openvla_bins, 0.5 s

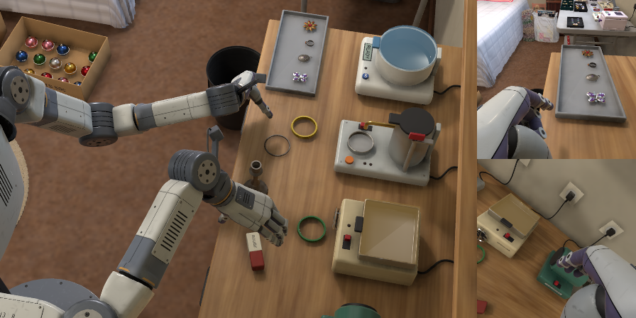R 27 128 1432, 0 54 84, 99 15 -9, 96, tips 15 -12 123, 21 106 124, 4 106 125, -13 107 122, -28 104 102. L 69 -166 1919, 59 35 73, 18 83 -54, 72, tips 15 12 123, 15 -105 124, 6 -44 75, -10 -40 66, -22 -39 60. Base. Camera 1587, 0 -54 -84

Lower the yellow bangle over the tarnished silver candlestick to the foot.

128 128 128 128 128 128 255 128 128 128 128 128 128 128 128 128 128 128 128 128 128 128 176 154 117 127 154 166 191 128 128 128 128 128 128 128 128 128 128 128 128 128 128 128 128 128 128
